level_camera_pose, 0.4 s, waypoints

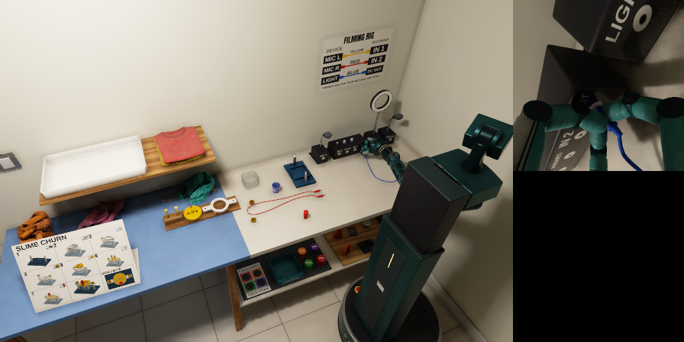R 607 1353 1655, -39 60 69, 10 78 -62, 4, tips 0 1 129, 13 7 137, -13 8 138. Base. Camera 2196, -2 68 74, 100 2 0
R652838664461560569510578438004t500500500i500500500m500500500 B500500500

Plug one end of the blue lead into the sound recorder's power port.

R651838665461560570510578439000t500496506i477491477m524490476
